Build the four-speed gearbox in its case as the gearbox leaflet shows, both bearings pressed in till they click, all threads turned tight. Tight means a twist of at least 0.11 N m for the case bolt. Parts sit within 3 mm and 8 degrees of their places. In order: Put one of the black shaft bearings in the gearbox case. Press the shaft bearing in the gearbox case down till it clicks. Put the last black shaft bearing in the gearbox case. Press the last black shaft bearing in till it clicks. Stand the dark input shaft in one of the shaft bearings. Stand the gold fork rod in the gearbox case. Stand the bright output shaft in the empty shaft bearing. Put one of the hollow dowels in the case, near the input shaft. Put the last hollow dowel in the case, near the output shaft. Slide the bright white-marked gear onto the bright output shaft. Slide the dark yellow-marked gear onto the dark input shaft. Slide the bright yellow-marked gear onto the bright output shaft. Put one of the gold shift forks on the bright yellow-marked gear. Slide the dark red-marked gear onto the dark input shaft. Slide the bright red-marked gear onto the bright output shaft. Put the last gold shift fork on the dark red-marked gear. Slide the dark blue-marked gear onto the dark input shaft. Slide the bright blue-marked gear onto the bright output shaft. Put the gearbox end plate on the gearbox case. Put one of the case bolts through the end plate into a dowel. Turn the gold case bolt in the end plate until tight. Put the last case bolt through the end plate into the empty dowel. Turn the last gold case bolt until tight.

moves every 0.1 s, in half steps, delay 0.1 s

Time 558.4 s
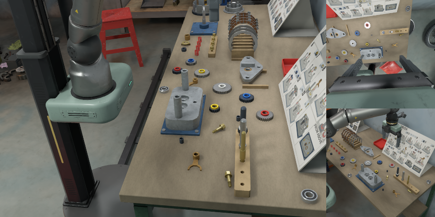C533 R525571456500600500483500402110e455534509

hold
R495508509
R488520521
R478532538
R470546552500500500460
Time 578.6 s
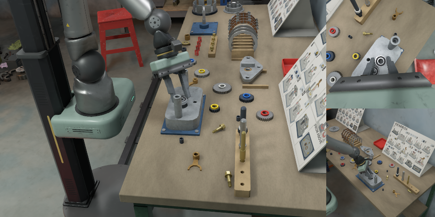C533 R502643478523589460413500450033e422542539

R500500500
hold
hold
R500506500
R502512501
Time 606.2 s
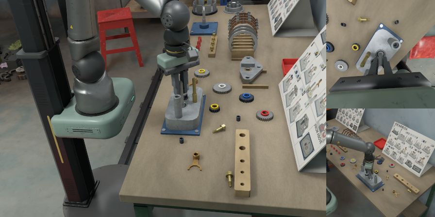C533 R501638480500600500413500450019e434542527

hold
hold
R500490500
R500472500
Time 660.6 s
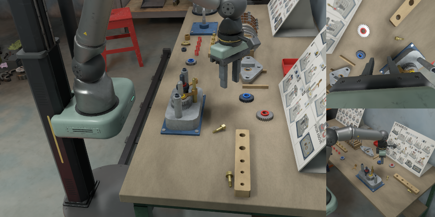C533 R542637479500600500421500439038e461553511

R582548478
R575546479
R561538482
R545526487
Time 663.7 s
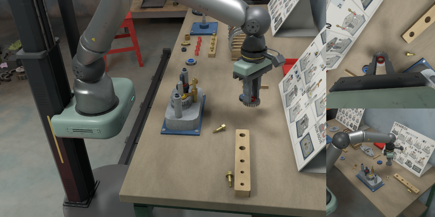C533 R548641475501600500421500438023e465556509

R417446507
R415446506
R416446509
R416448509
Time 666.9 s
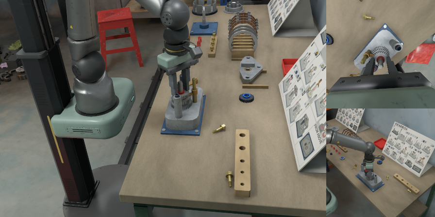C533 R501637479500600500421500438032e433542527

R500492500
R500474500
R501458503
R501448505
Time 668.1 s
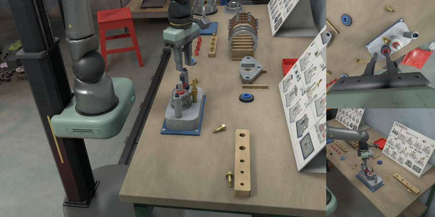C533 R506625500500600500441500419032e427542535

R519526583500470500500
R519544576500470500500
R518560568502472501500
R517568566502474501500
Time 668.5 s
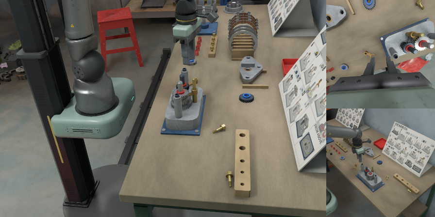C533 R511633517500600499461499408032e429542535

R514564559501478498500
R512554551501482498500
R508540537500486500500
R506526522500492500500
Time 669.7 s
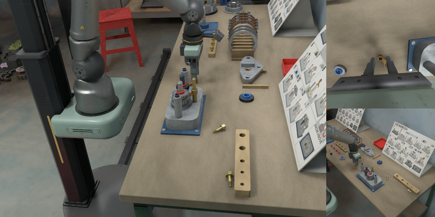C533 R515656532500600500479500402032e442544531

R500516500
hold
hold
R500500500500500500468
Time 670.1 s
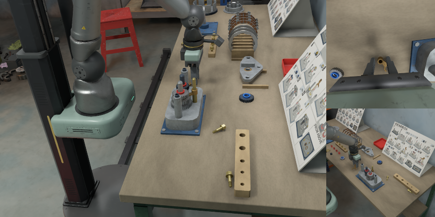C533 R515658532500600500479500402032e444544530

hold
hold
hold
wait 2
R499482497
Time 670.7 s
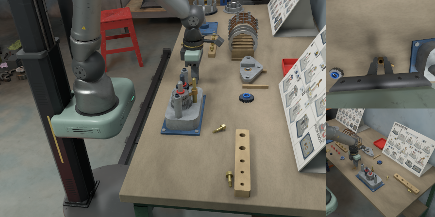C533 R515658532500600500479500402017e444544530

R500462493499504502500
R499444478499514502500
R498434464502524501500
R497424450500532500500
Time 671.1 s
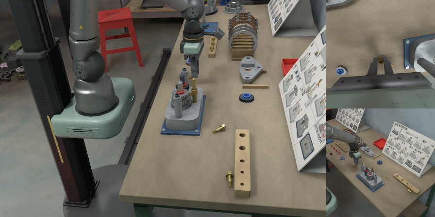C533 R515647527500600500469500405017e437543533

R497422441500538500500
R496422435500542500500
R496426435500542500500
R496440431499546502500
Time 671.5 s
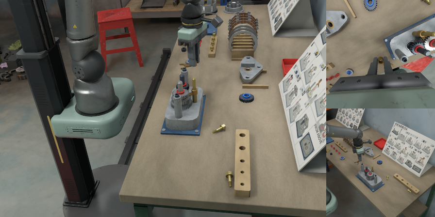C533 R514630514501600500442501419017e430542534

R495458421499550502500
R494478411500558500500
R494492406500562500500
R495500416500554500500
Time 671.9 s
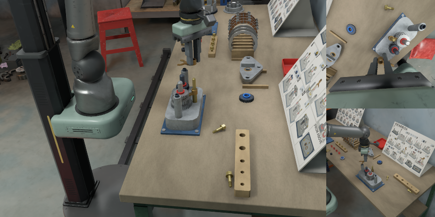C533 R512624494500600500413500451017e433542530

R495502432500542500500
R497502454498530499500
R500504472497518501500
R498500487499508502500
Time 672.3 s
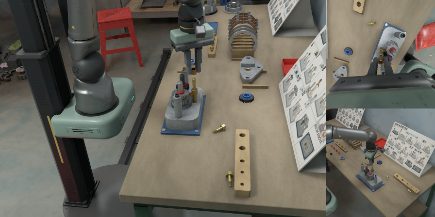C533 R512624483500600500404500474017e436543527

R500500496500502500500
R500500500
hold
hold
R500506500500502500500
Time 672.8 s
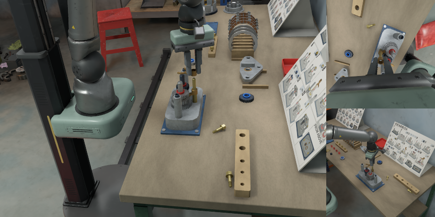C533 R512624483500600500403500475017e436543527

R500514500
R500518500500502500500
R500520500
R500522500
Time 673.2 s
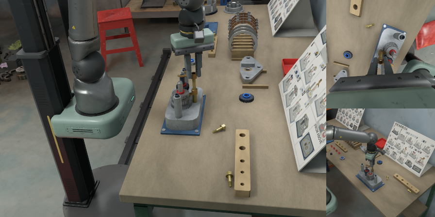C533 R512628483500600500403500476017e437543526

R500526500
R500526500
R500524500
R500522500
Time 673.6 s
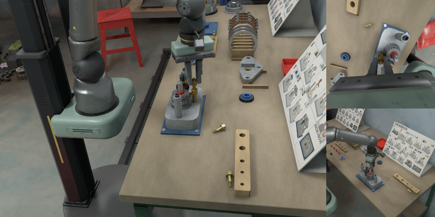C533 R512634483500600500403500476017e438543525

R500518500
R500510500
R500504500
hold
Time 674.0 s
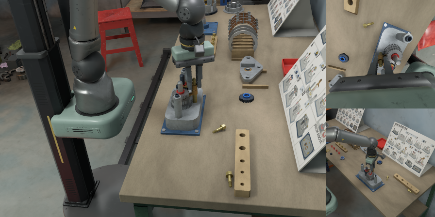C533 R512636483500600500403500476017e439543525

hold
R500502500500500500510
R500502500500500500509
hold
hold
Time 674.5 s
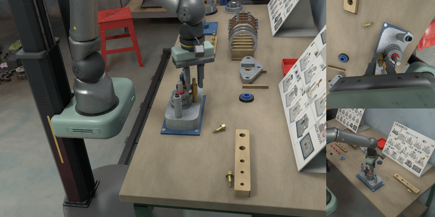C533 R512636483500600500403500476026e439543525

R500490500
R500474500
R502460501
R506452501
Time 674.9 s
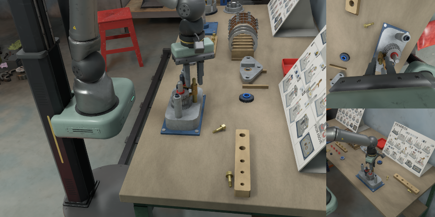C533 R512631483500600500403500476026e438543526

R510458503
R515472506500498500500
R530490513500496500500
R552504521500494500500e530508476
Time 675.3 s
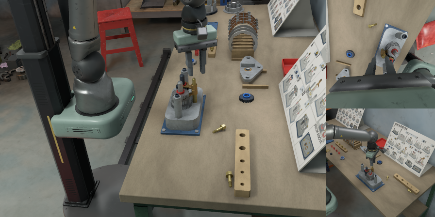C533 R516625484500600500403500475026e439543526

R568522526500492500512
R571540525500492500500
R574550531500490500500
R573552530500490500500
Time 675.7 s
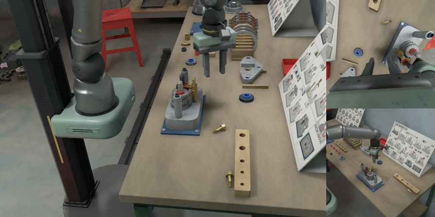C533 R531632491499600500405499469038e450547519

R572554528501492498500
R574554529501492498500
R567550527500492500500
R554540522500492500500
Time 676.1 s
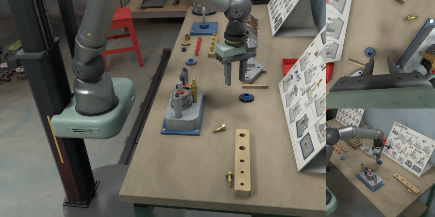C533 R547644497499600500407499463038e465554514

R539530516
R525520510499498497500
R514510504499498497500
hold
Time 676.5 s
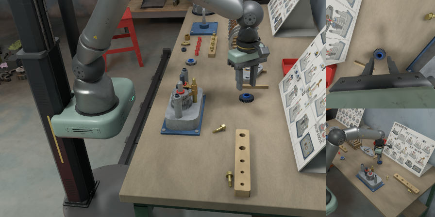C533 R553649499500600500408500460038e470557513

hold
R499500502
hold
R500514500
R502536501
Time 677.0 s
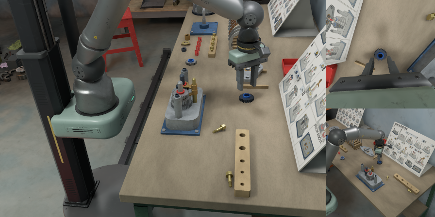C533 R554649499500600500408500460038e471557513

R502544501
R500532500
R500518500
hold
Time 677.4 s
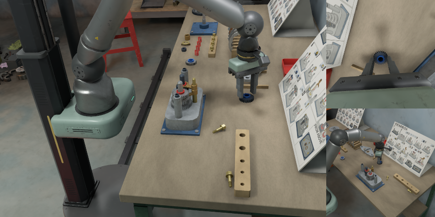C533 R554657499500600500408500460038e473559512

hold
R501500498500500500462
hold
R498500499
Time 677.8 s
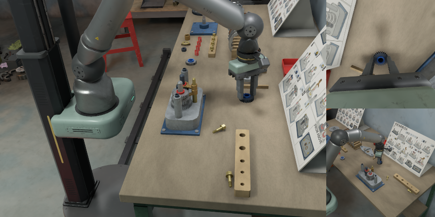C533 R554657499500600500408500460023e473559512

hold
hold
hold
R498482499
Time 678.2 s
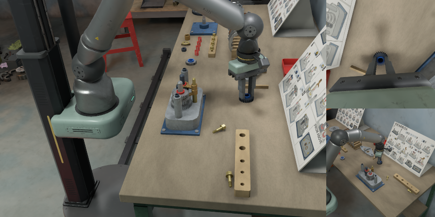C533 R554657499500600500408500460023e473559512

R494466499
R479456497
R465452493
R443446490
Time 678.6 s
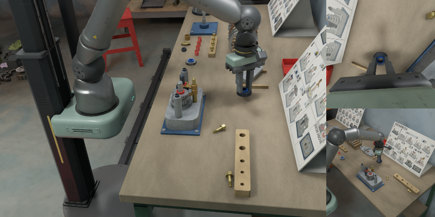C533 R549648498500600500408500460023e467555514

R426444487
R421442484
R419442483
R418442485
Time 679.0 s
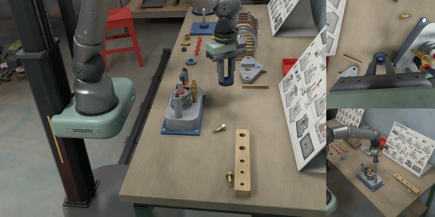C533 R532636495501600500408501460023e450547520

R418442485
R418446485
R417452484
R426470485
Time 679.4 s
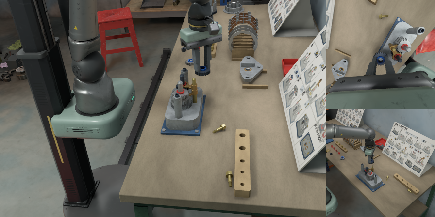C533 R514624492501600500408501460023e434542529

R438490487
R457500491
R472500496
R488500497
